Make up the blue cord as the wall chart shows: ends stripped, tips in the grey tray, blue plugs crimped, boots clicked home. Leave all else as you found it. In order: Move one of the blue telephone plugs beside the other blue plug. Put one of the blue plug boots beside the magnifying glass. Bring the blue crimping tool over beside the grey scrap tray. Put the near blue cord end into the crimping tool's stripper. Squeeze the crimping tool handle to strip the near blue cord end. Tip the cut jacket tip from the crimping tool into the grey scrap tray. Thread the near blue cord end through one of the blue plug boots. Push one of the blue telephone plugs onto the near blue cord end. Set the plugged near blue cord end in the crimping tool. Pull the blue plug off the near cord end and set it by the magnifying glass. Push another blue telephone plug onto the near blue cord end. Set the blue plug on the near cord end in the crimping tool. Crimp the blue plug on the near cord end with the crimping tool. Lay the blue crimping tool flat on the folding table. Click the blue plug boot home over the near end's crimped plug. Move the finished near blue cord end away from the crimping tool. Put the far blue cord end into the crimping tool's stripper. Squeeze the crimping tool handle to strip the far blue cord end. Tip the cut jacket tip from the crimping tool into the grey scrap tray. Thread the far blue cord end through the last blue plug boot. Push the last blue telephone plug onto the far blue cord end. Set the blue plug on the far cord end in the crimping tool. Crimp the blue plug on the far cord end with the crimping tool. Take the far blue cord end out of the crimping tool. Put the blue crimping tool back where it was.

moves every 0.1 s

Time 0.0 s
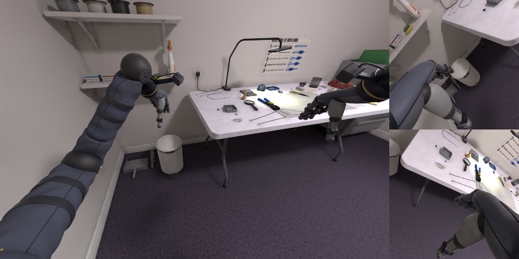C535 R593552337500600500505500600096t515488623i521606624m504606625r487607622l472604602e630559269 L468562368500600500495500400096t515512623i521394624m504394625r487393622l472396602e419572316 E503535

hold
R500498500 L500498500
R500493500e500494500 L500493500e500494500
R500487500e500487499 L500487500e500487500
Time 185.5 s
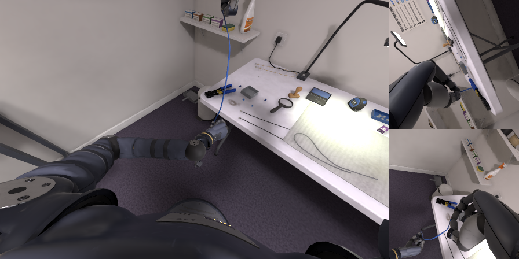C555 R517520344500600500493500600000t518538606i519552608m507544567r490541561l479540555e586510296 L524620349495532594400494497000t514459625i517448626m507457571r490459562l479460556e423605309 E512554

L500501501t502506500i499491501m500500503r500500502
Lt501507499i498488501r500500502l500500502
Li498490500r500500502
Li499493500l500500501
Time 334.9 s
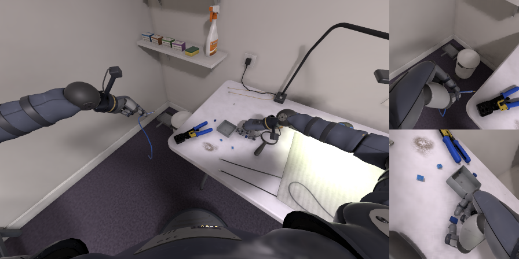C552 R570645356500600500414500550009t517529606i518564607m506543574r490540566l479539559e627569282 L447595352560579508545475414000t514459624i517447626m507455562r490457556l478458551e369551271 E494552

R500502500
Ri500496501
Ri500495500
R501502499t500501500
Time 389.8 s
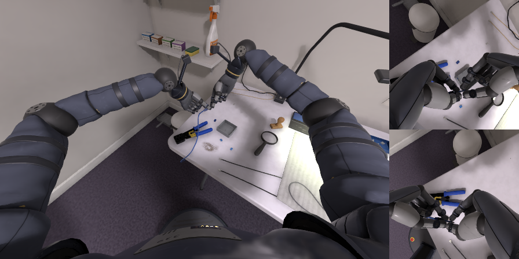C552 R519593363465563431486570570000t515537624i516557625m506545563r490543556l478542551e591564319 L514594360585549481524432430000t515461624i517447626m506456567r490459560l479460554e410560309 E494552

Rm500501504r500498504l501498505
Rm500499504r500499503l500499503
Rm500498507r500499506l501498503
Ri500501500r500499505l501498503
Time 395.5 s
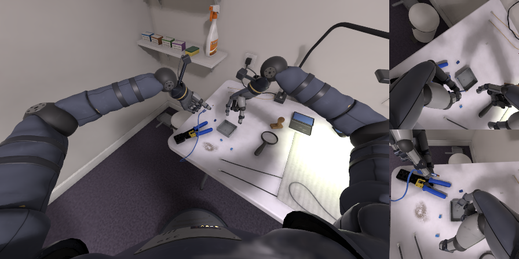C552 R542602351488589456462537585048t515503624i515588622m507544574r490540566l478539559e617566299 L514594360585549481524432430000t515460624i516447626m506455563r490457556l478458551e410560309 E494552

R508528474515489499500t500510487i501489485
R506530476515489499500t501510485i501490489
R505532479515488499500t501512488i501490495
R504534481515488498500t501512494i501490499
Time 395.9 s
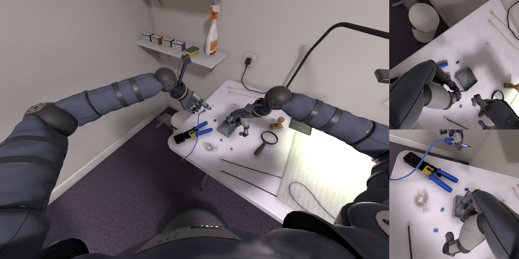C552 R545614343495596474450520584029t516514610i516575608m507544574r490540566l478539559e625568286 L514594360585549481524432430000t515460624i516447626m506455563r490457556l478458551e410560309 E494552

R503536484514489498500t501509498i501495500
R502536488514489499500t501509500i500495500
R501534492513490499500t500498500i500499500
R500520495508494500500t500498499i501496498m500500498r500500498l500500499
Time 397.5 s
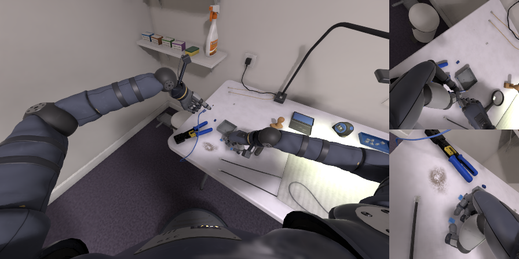C552 R547643337500600499434501575009t517530606i518565608m506543575r490540566l479539559e628574277 L514594360585549481524432430000t515460624i516447626m506455563r490457556l478458551e410560309 E494552

hold
R500501500
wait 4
R500501500
hold
R500501500i499500500 Lt502492497i502511496
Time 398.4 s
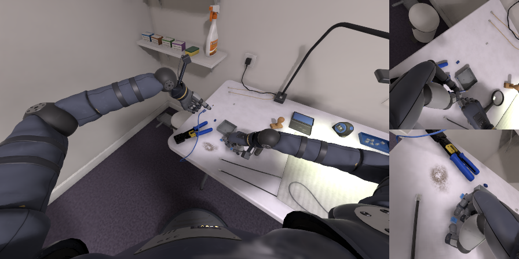C552 R547644337500600499434501575008t517530606i518564608m506543575r490540566l479539559e628575277 L514594360585549481524432430000t515460624i516447626m506455563r490457556l478458551e410560309 E494552

hold
R500501500
hold
hold
Rt500505500i500496500
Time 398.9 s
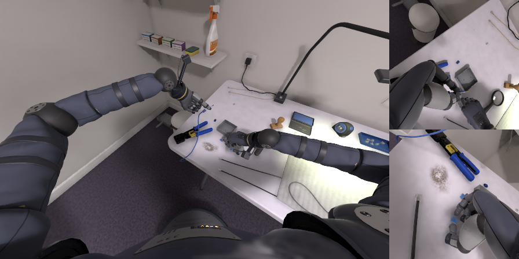C552 R547644337500600499434501575008t517530606i518564607m506543575r490540566l479539559e628575277 L514594360585549481524432430000t515461624i517448626m506455563r490457556l478458551e410560309 E494552

hold
Ri500496500
Ri500496501
Rt500501500i500496501
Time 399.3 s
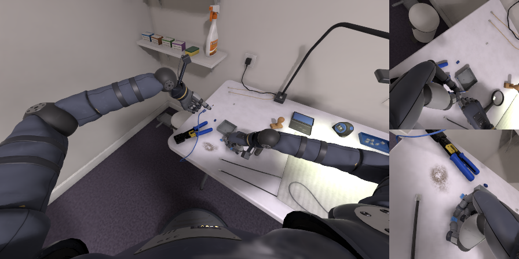C552 R547644337500600499434501575001t517535606i518560607m506543575r490540566l479539559e628575277 L514594360585549481524432430000t515461624i517448626m506455563r490457556l478458551e410560309 E494552

Rt500501500i500496500
Rt500502500i500495500
Rt500499500i500499500
Rt501502498i501498498m500500497r500500498l500500498
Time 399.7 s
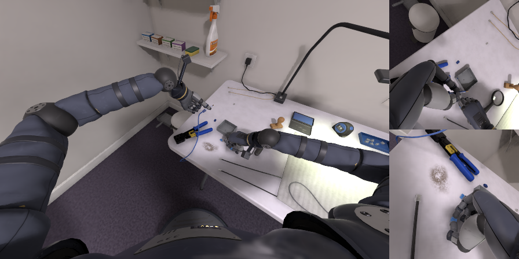C552 R547644337500600499434500575000t517535607i518557608m506543575r490540566l479539559e628575277 L514594360585549481524432430000t515461624i517448626m506455563r490457556l478458551e410560309 E494552

Rr500500497
Rt501504498i501497499m500500497r500500497l500500497
R500500500t500503499m500500497r500500497
Rm500500497r500500497l500500498
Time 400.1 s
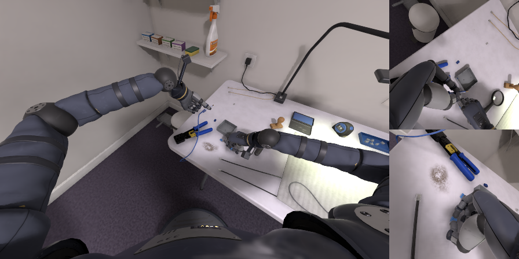C552 R547644337500600499434501575000t518536605i519557607m506543571r490540562l479540556e628575277 L514594360585549481524432430000t515461624i517448626m506455563r490457556l478458551e410560309 E494552

Ri500497499m500500497r500500497l500501498
Rm500500497r500500497l500501498
hold
Rm500500497r500501498l500501498
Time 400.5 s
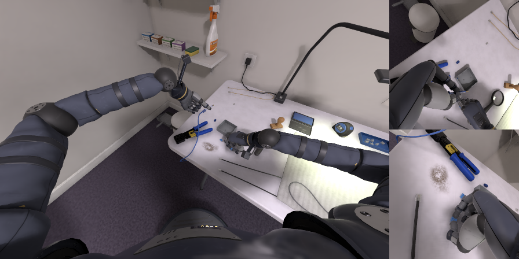C552 R547644337500600499434501575000t518536606i519556607m506543567r490540559l478541554e628575277 L514594360585549481524432430000t515461624i517448626m506455563r490457556l478458551e410560309 E494552

hold
hold
R500496500m500501499r499502499
R500492500
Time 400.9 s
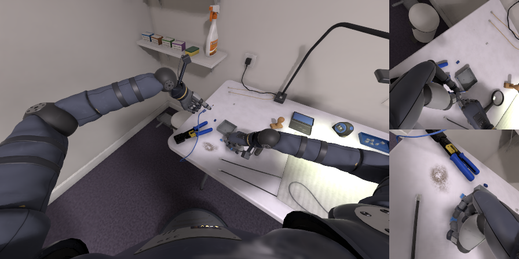C552 R547644337500600499434501575000t518536606i519556608m506544564r490541558l478541552e628574277 L514594360585549481524432430000t515461624i517448626m506455563r490457556l478458551e410560309 E494552

R500490500
R500490500
R500488500
R500487500
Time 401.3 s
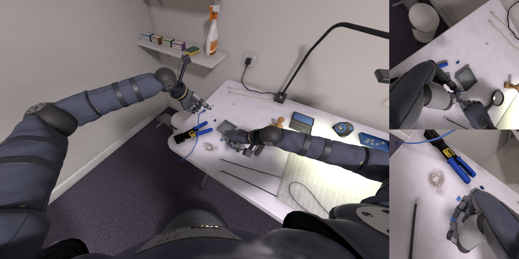C552 R547639337500600499434501575000t518536606i519556608m506544564r490542557l478541552e628573276 L514594360585549481524432430000t515461624i517448626m506455563r490457556l478458551e410560309 E494552

R500491500
hold
hold
hold
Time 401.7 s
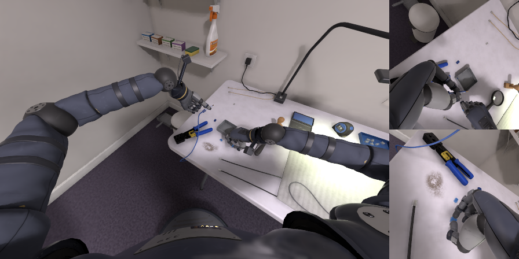C552 R547637337500600499434501575000t518536606i519556608m506544564r490542557l478541552e629572276 L514594360585549481524432430000t515461624i517448626m506455563r490457556l478458551e410560309 E494552

R500481501508501501500
R500462503515503503500
R500455506517503504500
R499457511517503504500
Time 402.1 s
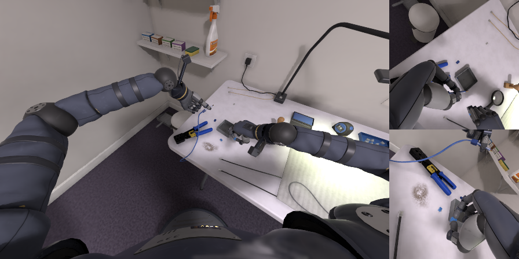C552 R547621340496598520437482576000t518536606i519556608m506544564r490542557l478541552e632567272 L514594360585549481524432430000t515461624i517448626m506455563r490457556l478458551e410560309 E494552

R498460517518504504500
R497463520518504504500
R495465522517503503500
R494466525517503503500
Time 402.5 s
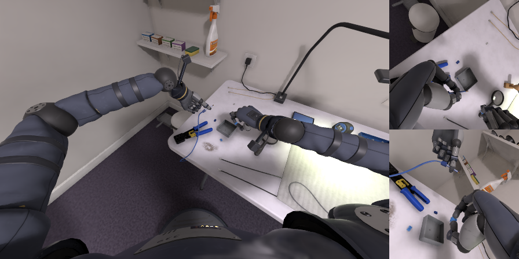C552 R545605350493589545443460571000t518536606i519556608m506544564r490542557l478541552e632565271 L514594360585549481524432430000t515461624i517448626m506455563r490457556l478458551e410560309 E494552

R492468527518503504500
R489471529518503504500
R483475529518504504500e485524520
R476480526518504504500
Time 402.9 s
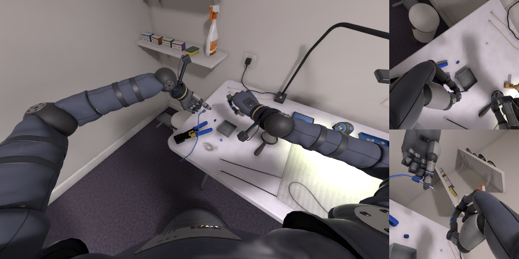C552 R539592363491573567449439560000t518536606i519556608m506544564r490542557l478541552e628573277 L514594360585549481524432430000t515461624i517448626m506455563r490457556l478458551e410560309 E494552

R467491516518503503500
R463501504517503503500
R470505497511503502500 Lt503490497i501509497
R480505495504501501500
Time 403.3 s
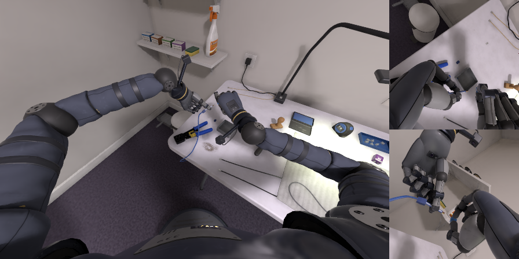C552 R525592366491559580454426549000t518536606i519556608m506544564r490542557l478541552e616591283 L514594360585549481524432430000t515460624i516448626m506455563r490457556l478458551e410560309 E494552

R490503496
hold
hold
hold
R500499500499498500500
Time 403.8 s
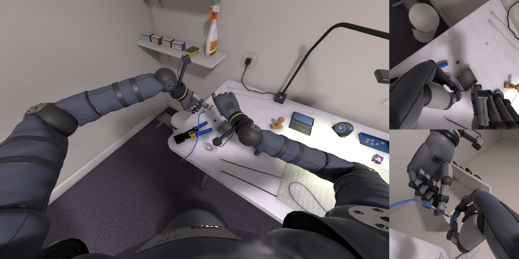C552 R524592365491559580454426549000t518536606i519556608m506544564r490542557l478541552e614593284 L514594360585549481524432430000t516460624i516448626m506455563r490457556l478458551e410560309 E494552

R499499500499496501500
R499499500499495501500
R499500500498495501500
R499500500499496500500
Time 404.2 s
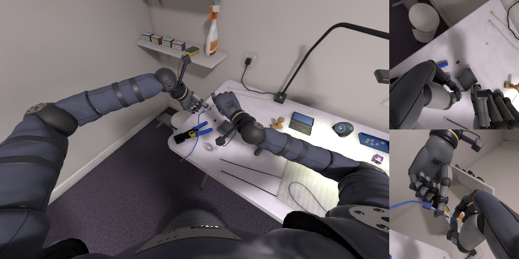C552 R523592365485560578451426547000t518536606i519556608m506544564r490542557l478541552e616591284 L514594360585549481524432430000t516460624i516448626m506455563r490457556l478458551e410560309 E494552

R498501499
R498500499500500500500
R499500500
hold
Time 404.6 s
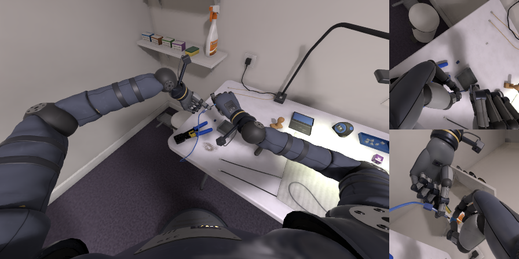C552 R523592365484561578451427547000t518536606i519556608m506544564r490542557l478541552e616591284 L514594360585549481524432430000t516460624i516448626m506455563r490457556l478458551e410560309 E494552

hold
R499500499
hold
R499501500
Lt502491497i502510496
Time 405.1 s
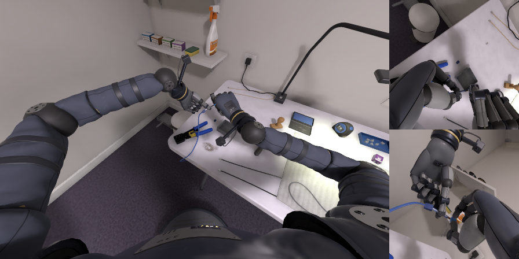C552 R522593365484560578451427547000t518536606i519556608m506544564r490542557l478541552e616591284 L514594360585549481524432430000t516460624i516448626m506455563r490457556l478458551e410560309 E494552

hold
hold
hold
hold
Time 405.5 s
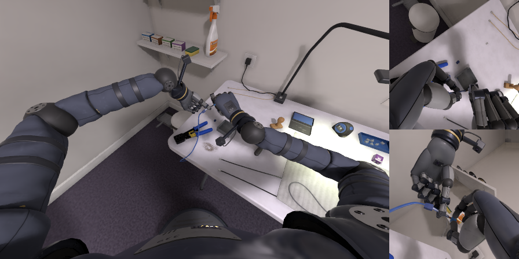C552 R522593365484560578451427547000t518536606i519556608m506544564r490542557l478541552e616591284 L514594360585549481524432430000t516460624i517448626m506455563r490457556l478458551e410560309 E494552

R502498501
R505497502
R503498501
R500500500t501503499i501496498
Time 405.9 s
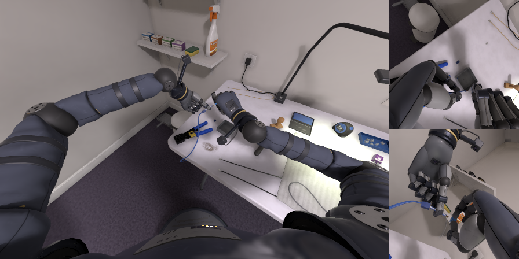C552 R523592365484560578451427547000t518536606i519556608m506544564r490542557l478541552e617590283 L514594360585549481524432430000t516460624i517448626m506455563r490457556l478458551e410560309 E494552

R498501499
R498501499
R498501499
R498501499
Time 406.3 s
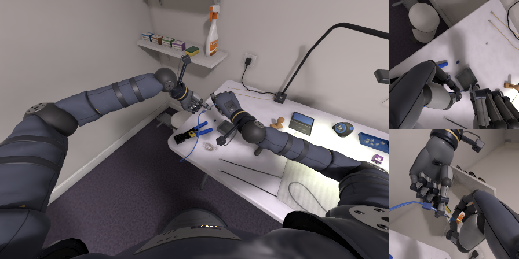C552 R523592365484560578451427547000t518535606i519556607m506544564r490542557l478541552e616591284 L514594360585549481524432430000t516460624i517448626m506455563r490457556l478458551e410560309 E494552

hold
hold
hold
R502498501
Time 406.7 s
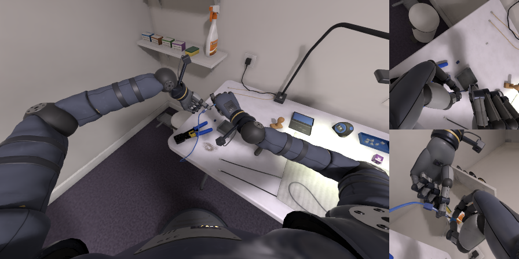C552 R522593365484561578451427547000t518535606i519556608m506544564r490542557l478541552e616591284 L514594360585549481524432430000t516460624i517448626m506455563r490457556l478458551e410560309 E494552

R504497501
R502498501
R499500499
R497501499
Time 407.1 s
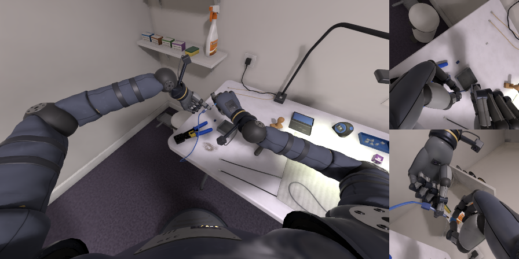C552 R523592365484561578451427547000t518535606i519556607m506544564r490542557l478541552e616590284 L514594360585549481524432430000t516460624i517448626m506455563r490457556l478458551e410560309 E494552

R497501499
hold
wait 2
R499500499
hold
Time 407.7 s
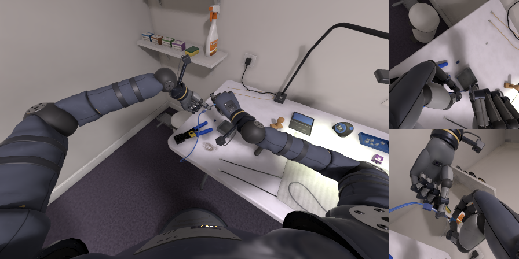C552 R522592365484560578451427547000t518535606i519556608m506544564r490542557l478541552e616591284 L514594360585549481524432430000t516460624i517448626m506455563r490457556l478458551e410560309 E494552

R498500499
R498501499e500499502
R498501499
R499500499
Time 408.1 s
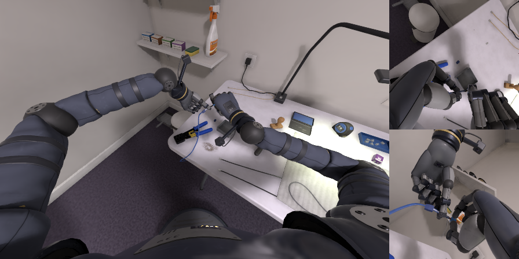C552 R522592365484560578451427547000t518535606i519556607m506544564r490542557l478541552e616591284 L514594360585549481524432430000t516460624i517448626m506455563r490457556l478458551e410560309 E494552

hold
hold
hold
R499500499
R498501499
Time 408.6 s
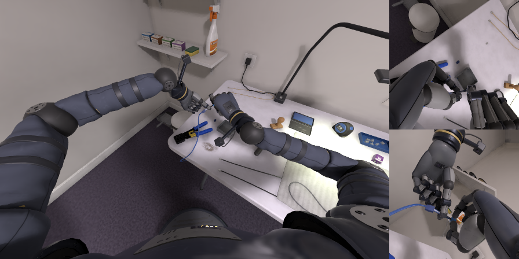C552 R521592364484560578451427547000t518535606i519556607m506544564r490542557l478541552e615591284 L514594360585549481524432430000t516460624i517448626m506455563r490457556l478458551e410560309 E494552

R498501499
hold
R498500499
R498501499
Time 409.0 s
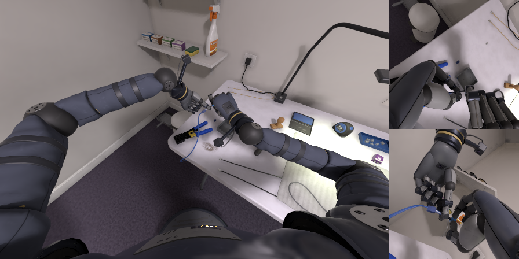C552 R520593364484561578451427547000t518535606i519556607m506544564r490542557l478541552e615591285 L514594360585549481524432430000t516460624i517448626m506455563r490457556l478458551e410560309 E494552

R498501499
hold
hold
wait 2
R499500499
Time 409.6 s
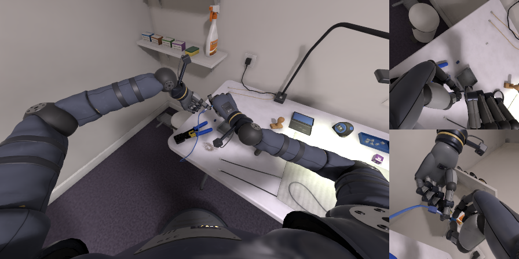C552 R520593364484561578451427547000t518535606i519556607m506544564r490542557l478541552e615592285 L514594360585549481524432430000t516460624i517448626m506455563r490457556l478458551e410560309 E494552

R498500499
hold
hold
hold
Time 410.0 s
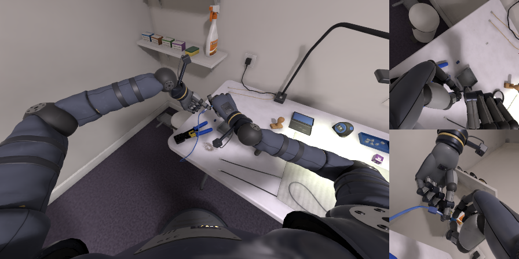C552 R520593363484561578451427547000t518535606i519556607m506544564r490542557l478541552e614592285 L514594360585549481524432430000t515460624i517448626m506455563r490457556l478458551e410560309 E494552

hold
hold
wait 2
R499501500
hold
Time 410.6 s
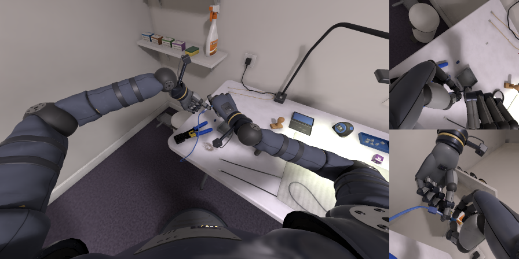C552 R519593364484560578451427547000t518535606i519556607m506544564r490542557l478541552e614592285 L514594360585549481524432430000t515460624i517448626m506455563r490457556l478458551e410560309 E494552

hold
hold
hold
hold
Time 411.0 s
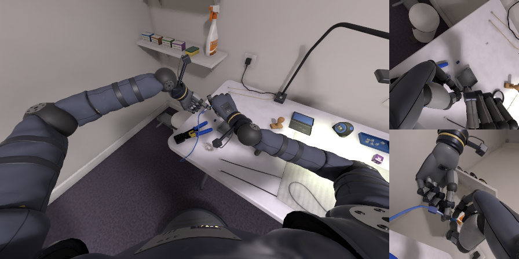C552 R519593363484561578451427547000t518535606i519556607m506544564r490542557l478541552e614592285 L514594360585549481524432430000t515460624i517448626m506455563r490457556l478458551e410560309 E494552

hold
hold
hold
hold
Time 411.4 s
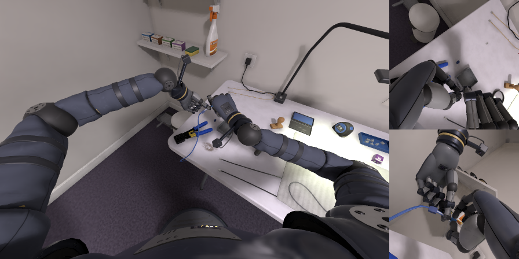C552 R519593363484561578451427547000t518535606i519556607m506544564r490542557l478541552e614592285 L514594360585549481524432430000t515460624i517448626m506455563r490457556l478458551e410560309 E494552

Rt501502500i500498499
Rt500501500i500499500
Rt500499500i500501500
Rt500497500i500503500
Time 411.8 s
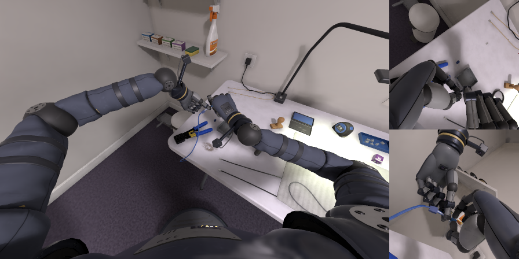C552 R519593363484561578451427547000t518535606i519556608m506544564r490542557l478541552e614592285 L514594360585549481524432430000t516460624i517448626m506455563r490457556l478458551e410560309 E494552

Rt500496500i500504500
Rt500494501i499506500m500500501r500500501l500500501
Rt500497500i499505500m500499505r500499504
Rm500499507l501497503
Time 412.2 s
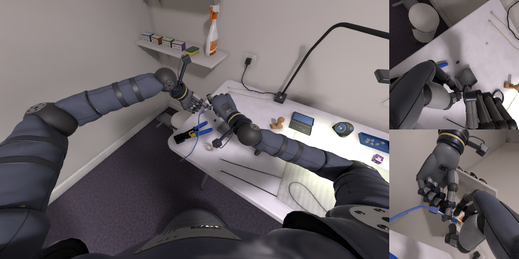C552 R519593363484561578451427547008t518530607i518563608m506544566r490542559l478541553e614593285 L514594360585549481524432430000t516460624i517448626m506455563r490457556l478458551e410560309 E494552

Rm500500506r500500504l501498504
Rm500500505r500501503l500499502
Rr500500502l500500502
Rr500500502
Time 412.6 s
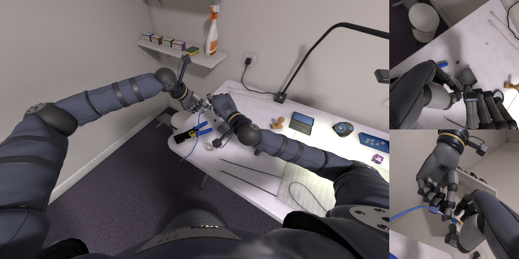C552 R519593363484561578451427547008t518530606i518564608m506543574r490542564l478539557e614593285 L514594360585549481524432430000t516460624i517448626m506455563r490457556l478458551e410560309 E494552

Rm500500501l501500502
R500498498
R501495494r500499501l500500502
R502492490
R502492488r500499501l500500501
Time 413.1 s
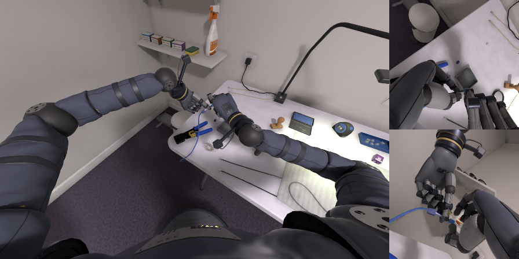C552 R520591361484560578451427547008t518530606i518564608m506543574r490541565l478539559e615592284 L514594360585549481524432430000t516460624i517448626m506455563r490457556l478458551e410560309 E494552

R502493490
R501496495
hold
R500500500
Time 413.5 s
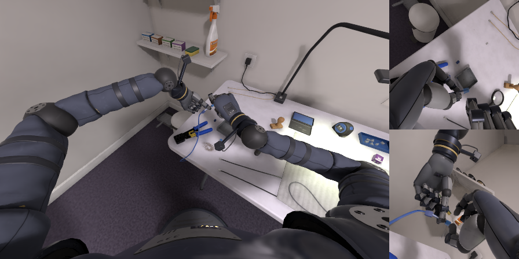C552 R520590359484560578451427547008t518530606i518564608m506543574r490540566l478539560e616591284 L514594360585549481524432430000t516460624i517448626m506455563r490457556l478458551e410560309 E494552

hold
hold
hold
hold
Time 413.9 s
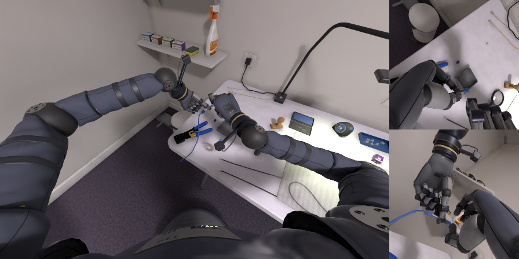C552 R520590358484560578451427547008t518530606i518564608m506543574r490540566l478539560e616591284 L514594360585549481524432430000t516460624i517448626m506455563r490457556l478458551e410560309 E494552

hold
hold
hold
hold
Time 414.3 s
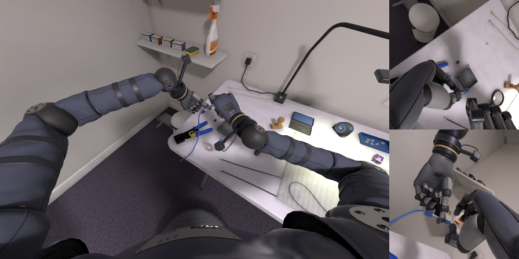C552 R520590358484560578451427547008t518530606i518564608m506543574r490540566l478539560e616591284 L514594360585549481524432430000t516460624i517448626m506455563r490457556l478458551e410560309 E494552

hold
hold
hold
hold
